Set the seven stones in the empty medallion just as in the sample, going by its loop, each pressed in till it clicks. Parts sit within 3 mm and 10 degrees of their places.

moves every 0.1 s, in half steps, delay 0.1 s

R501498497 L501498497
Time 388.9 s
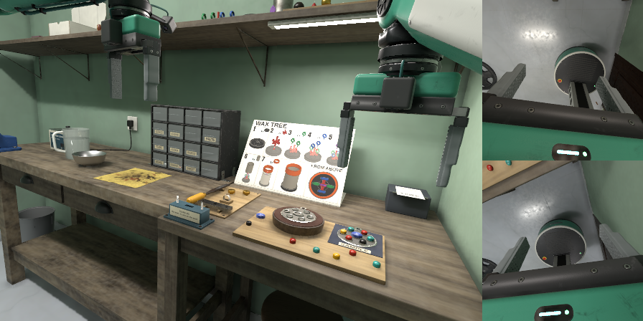C512 R551521337500600499577500437110e541500251 L449501374500600499577500436110e357459379

B502502500
B509508500
B517517500
B525526500
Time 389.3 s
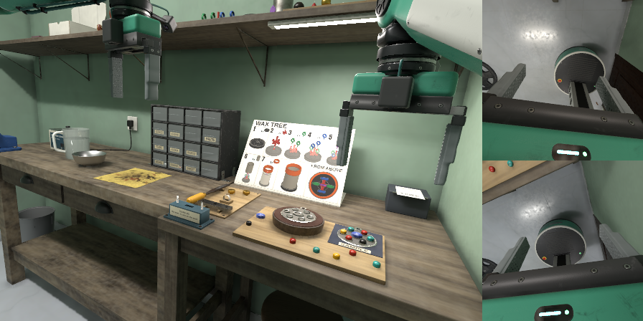C512 R551520340499600500577500437110e541500256 L449501378500600500577500436110e357459385

B532533500
B539538500
B543542500
B545545500
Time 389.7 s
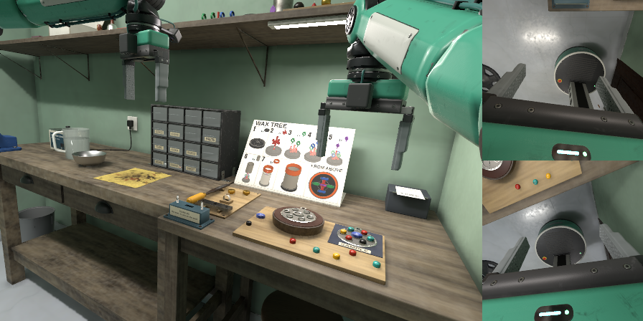C512 R548521365500600499577500437110e538500279 L446501402500600499577500436110e355459407

B546546500
B546545500
B543542500
B539539501
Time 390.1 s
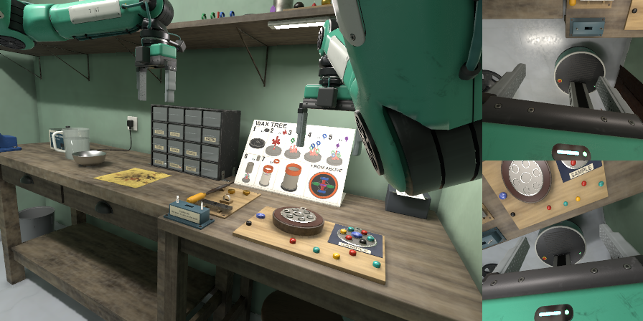C512 R545521393500600499577500437110e536500306 L444501430500600499577500436110e352459435

B534534501
B528527500
B520519500
B511511500
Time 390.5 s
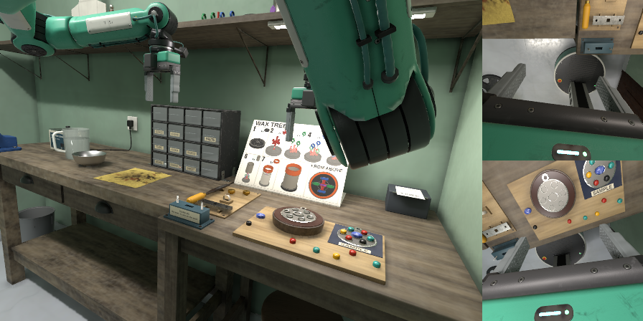C512 R544521410500600499577500437110e534500323 L442502448500600499577499437110e350459452

hold
hold
hold
hold
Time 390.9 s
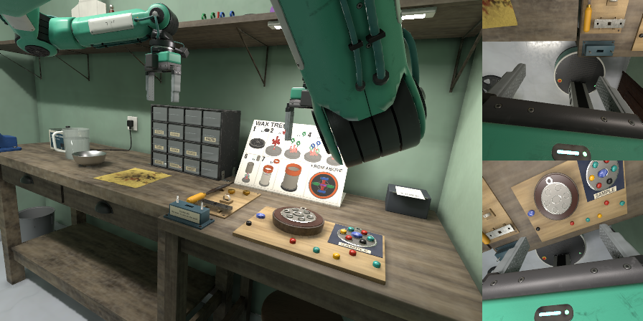C512 R544520410500600500577500437110e534500325 L442501447500600500577500436110e350459453

hold
hold
hold
hold
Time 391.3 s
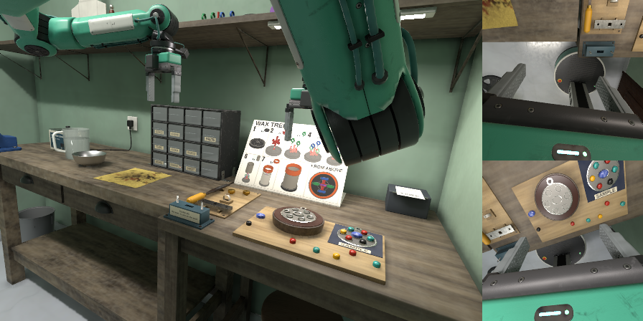C512 R544521411500600499577500437110e534500325 L442502449500600499577500437110e350459453

R500498493
hold
R494504502500502500460e502496503
R482520512502510499460e505494504
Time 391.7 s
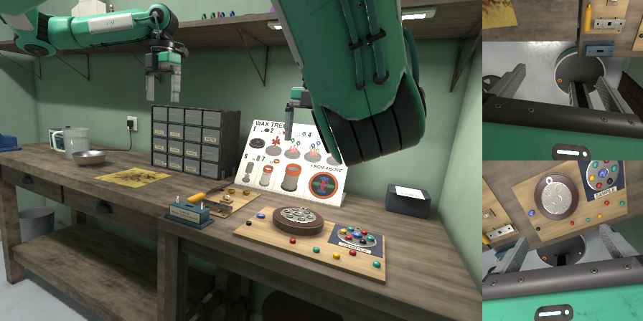C512 R543521411500600499577500436098e534500325 L442501448500600499577500437110e350459453

R467540519502524499460e488506508
R452558525500544500460
R443572530501560502475
R443578533503568501500
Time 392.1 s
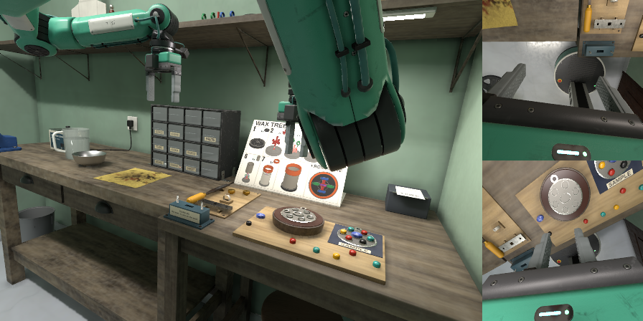C512 R534533417499600500554500416032e526504328 L442501448500600499577500437110e350459453

R448582530502568499500
R453586527502568499500
R461590521502568499500
R468592517500568500500
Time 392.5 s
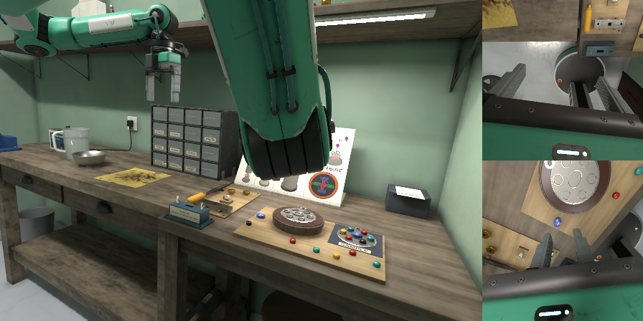C512 R523552423500600500505500400032e509509332 L442501448500600499577500437110e350459453

R476590511501564502500
R487574506502554499500
R496550501502538499500
R501522497502518499500
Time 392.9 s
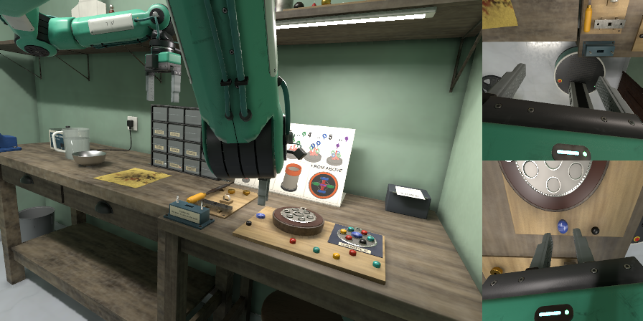C512 R520569425500600499466499406032e500510334 L442501448500600499577500437110e350459453

hold
R501498497
hold
R499506498500498500500
R501528497500492500500e509494503
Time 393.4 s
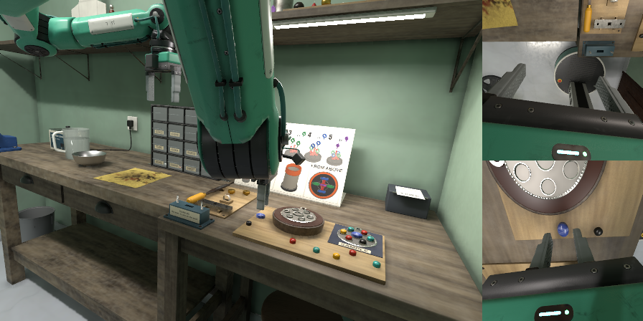C512 R520570425500600500464500407032e500511334 L442501448500600499577500437110e350459453

R499542496500488500500e511494502
R501534494
R501516497
R501504497
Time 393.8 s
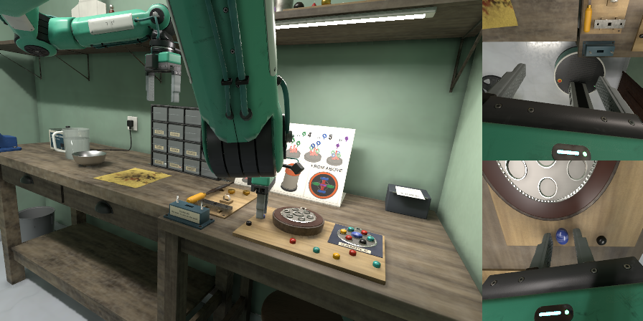C512 R520577425500600499470499405032e501510335 L442501448500600499577500437110e350459453

hold
R501498497503500501468
hold
R501498497500500500500
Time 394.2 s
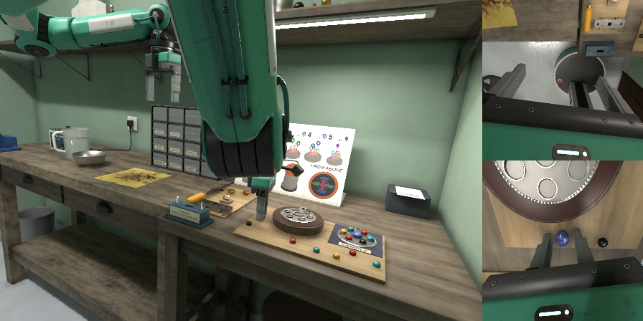C512 R520578425500600500470500405022e501510334 L442501448500600499577500437110e350459453

hold
hold
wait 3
R499496496
hold
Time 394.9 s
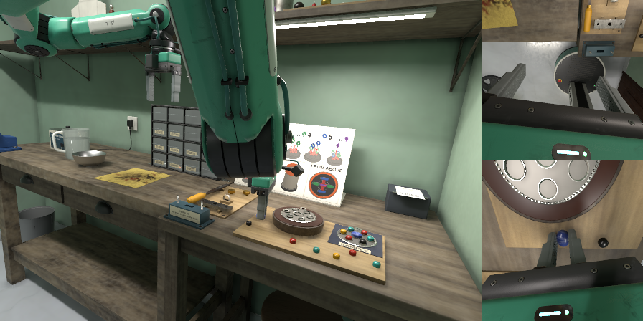C512 R520578425500600500470500405018e501510334 L442501448500600499577500437110e350459453

hold
hold
R502474496500502500500
R507448493500504500500
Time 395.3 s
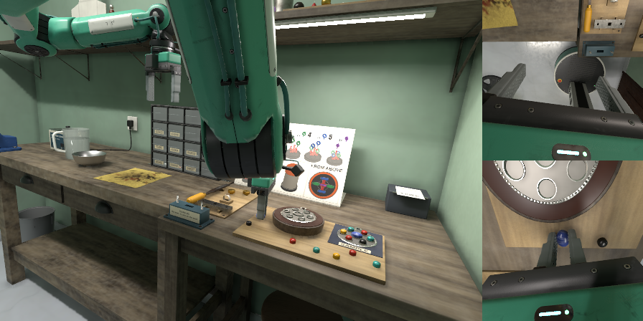C512 R520576425500600500469500405018e501511334 L442501448500600499577500437110e350459453

R527438487500510500500
R552444477500516500500
R577464468500518500500
R592486461500518500500
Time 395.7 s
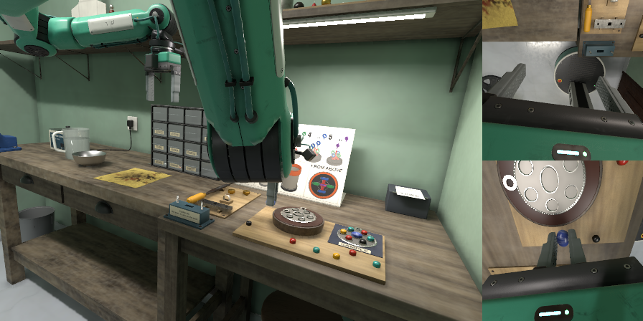C512 R530565421500600500460500409018e505511331 L442501448500600499577500437110e350459453

R583498466500514500500
R563498475500512500500
R532498486
R509498492
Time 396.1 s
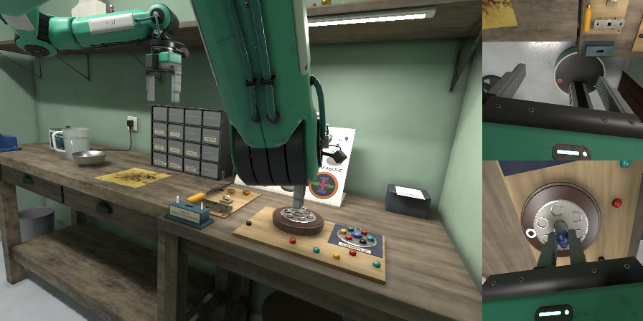C512 R544565416500600500452500413018e511510328 L442501448500600499577500437110e350459453

hold
hold
R500510500500498500500
R501520502500496500500
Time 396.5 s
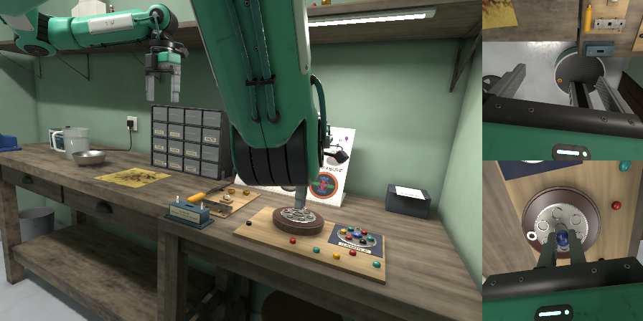C512 R544566416500600500452500412018e511510328 L442501448500600499577500437110e350459453

R501522502
R502518499
R501508497
R499502496
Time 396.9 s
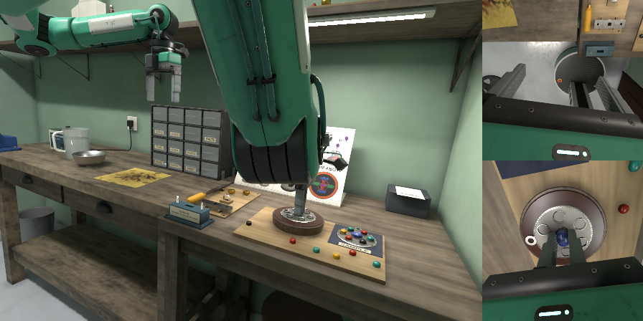C512 R544570416500600500453500412018e511510329 L442501448500600499577500437110e350459453

hold
hold
R499498498500500500510
R499498498500500500507
hold
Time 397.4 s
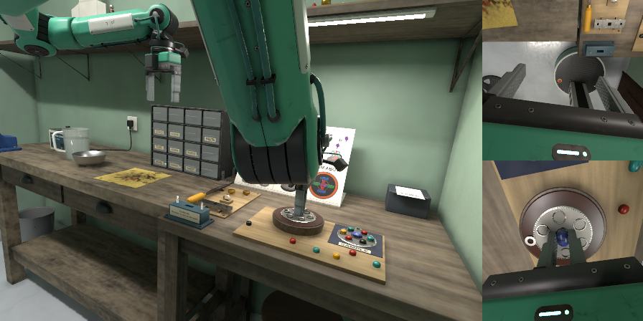C512 R544570416500600500453500412028e511510329 L442501448500600499577500437110e350459453

hold
R501488494e509496499
R501468494
R502466496500500500475
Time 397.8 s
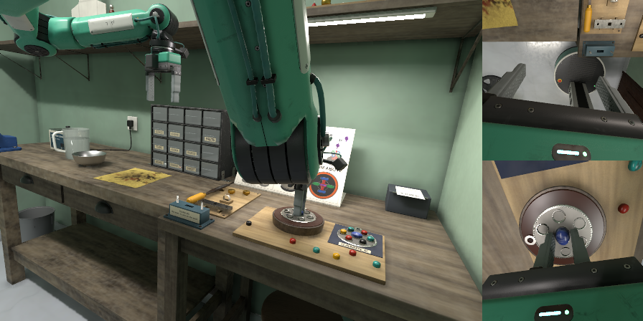C512 R544568416500600500453500412025e512510328 L442501448500600499577500437110e350459453

R499482498
R501494497
hold
R501506497
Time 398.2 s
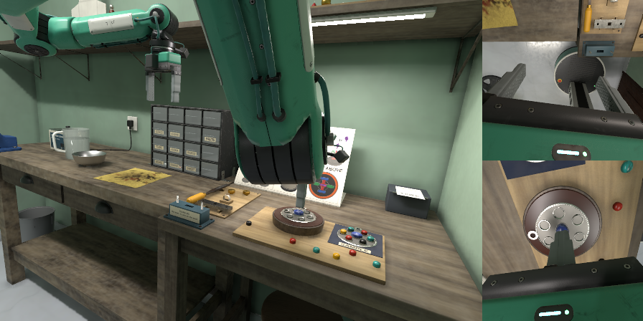C512 R544564416500600500453500412000e512510328 L442501448500600499577500437110e350459453

R501520497
R501528497
R501530497
R501530497
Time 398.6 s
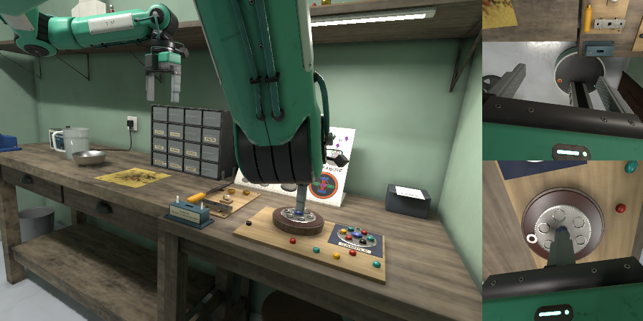C512 R544567416500600500453500412000e512510329 L442501448500600499577500437110e350459453

R501532497
hold
hold
hold
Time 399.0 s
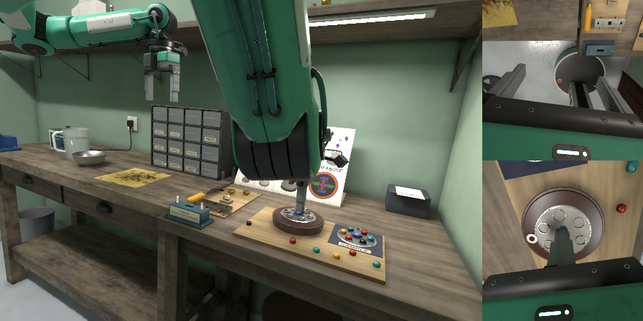C512 R544567416501600500453500412000e512509330 L441501448500600499577500437110e350459453

R501506494
R503486491501500502525
R517478472501498502500
R534478446502494499500
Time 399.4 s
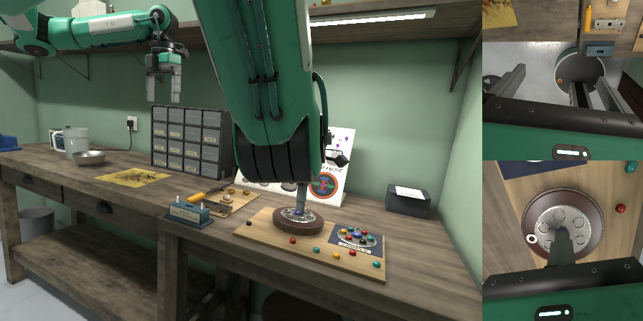C512 R545566416499600500454500411017e512511327 L442502449500600499577500437110e350459453

R544486425502488499500
R549494419500480500500e538506438
R555500420500478500500e542502436
R556506422500478500500e538502438
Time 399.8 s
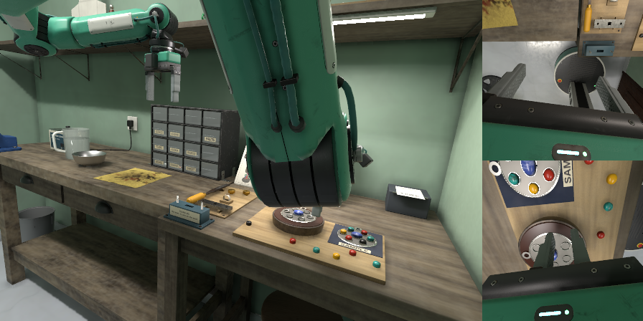C512 R555564400500600500464500407025e519513312 L442501448500600499577500437110e350459453

R554514423500478500500
R549526426500478500500
R536534445500482500500
R519536468500486500500
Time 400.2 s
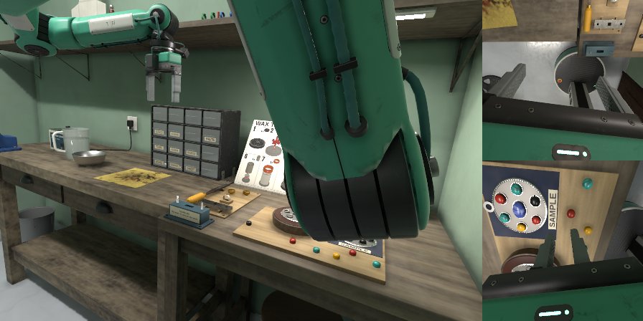C512 R566568385500600501479501402025e525513300 L442501448500600499577500437110e350459453

R510522486
hold
hold
R499498498
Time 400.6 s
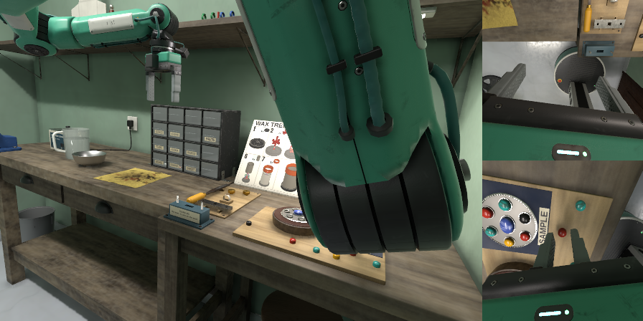C512 R568572382500600500484500401025e525513299 L442501448500600499577500437110e350459453

R498500497
R499510498
R500520500
R500522500
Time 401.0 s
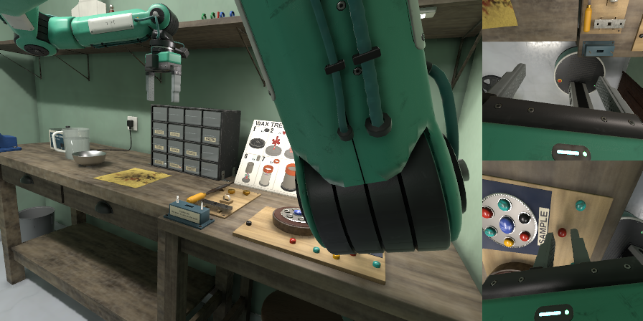C512 R568574382500600501484501401025e525513300 L442501448500600499577500437110e350459453

R499518498
hold
hold
R501498497500500500475
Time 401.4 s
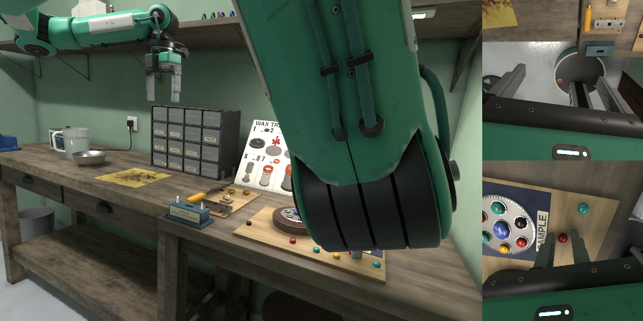C512 R568577382500600500484500401025e524514300 L442501448500600499577500437110e350459453

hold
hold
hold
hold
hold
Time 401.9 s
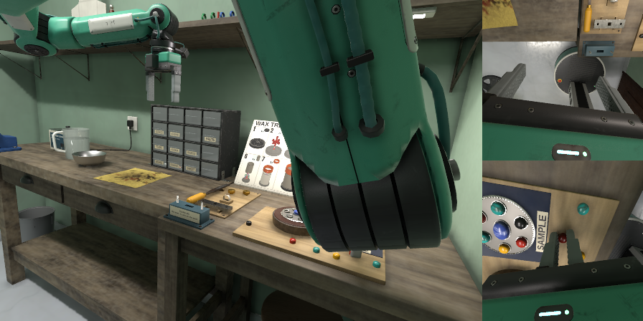C512 R568577382500600500484500401013e524514300 L442501448500600499577500437110e350459453

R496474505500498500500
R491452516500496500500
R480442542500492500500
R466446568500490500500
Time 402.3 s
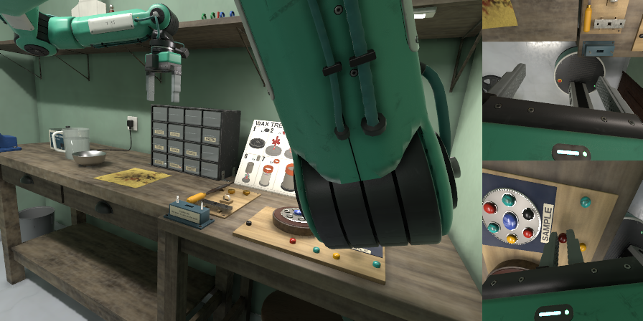C512 R566569387500600500487500401014e525513303 L442501448500600499577500437110e350459453

R459464587500488500500
R457484594500488500500
R454494598500488500500
R457498594500488500500
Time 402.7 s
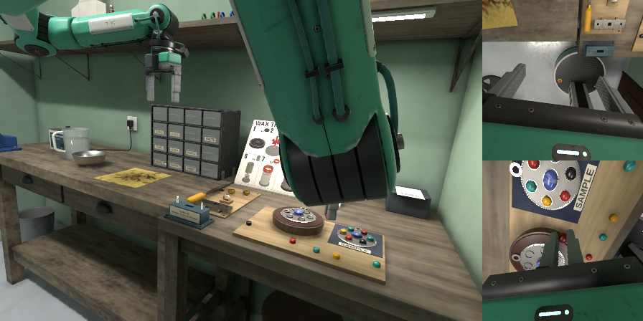C512 R557565407500600500496500400013e523509320 L442501448500600499577500437110e350459453

R463498575502490499500
R473496557502494499500e495474554
R484498527
R497496507501498502500
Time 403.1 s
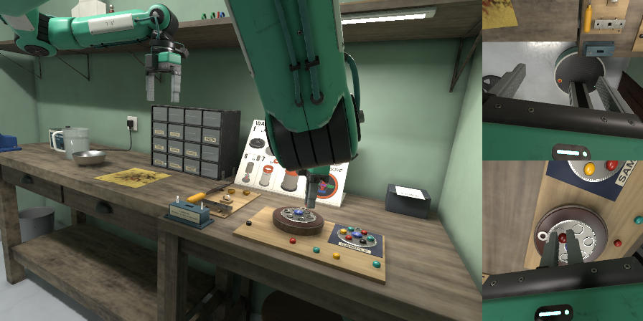C512 R551565420500600500501500400013e521504332 L442501448500600499577500437110e350459453

hold
hold
R501510497
R500522500
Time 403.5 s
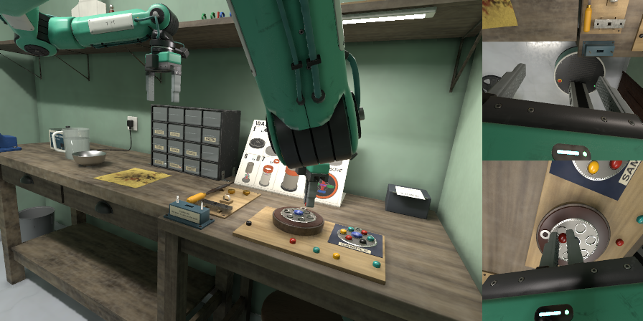C512 R551566420500600500502500400013e521504332 L442501448500600499577500437110e350459453

R500522500
R502516499
R502508496
hold
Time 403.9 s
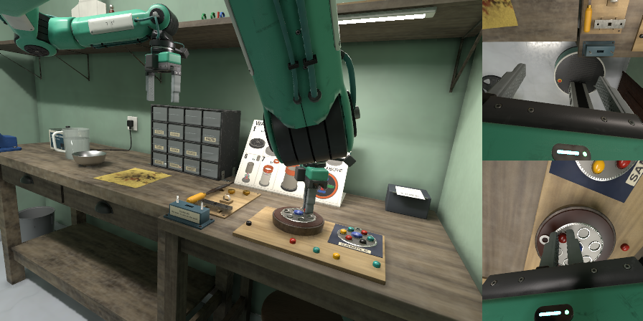C512 R551569421500600500502500400013e521504333 L442501448500600499577500437110e350459453

hold
hold
R501500497500500500510
R501500497500500500507
hold
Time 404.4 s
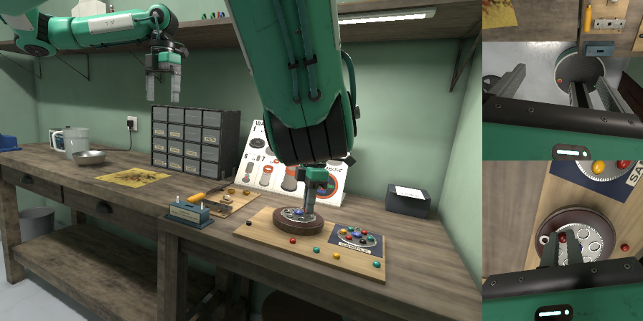C512 R551570421500600500502500400023e521504333 L442501448500600499577500437110e350459453

hold
R498488497
R499472496
R501470497502500499480
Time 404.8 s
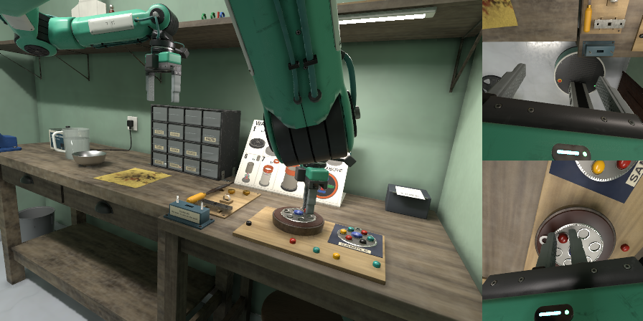C512 R551568421500600500502500400020e521504333 L442501448500600499577500437110e350459453

R501482497
hold
hold
R501506497
